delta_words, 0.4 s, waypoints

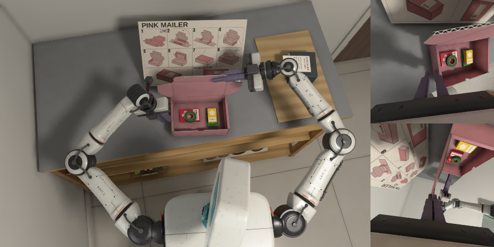R 115 1129 561, -94 34 1, 5 15 -99, 2. L -78 1304 465, 31 95 1, 95 -31 4, 18. Base. Camera 1373, 0 95 32, 100 0 0

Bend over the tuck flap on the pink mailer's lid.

R right 1 down 9 near 14 tipaway 33 tipleft 1 close 2 L right 0 open 1 B500500500
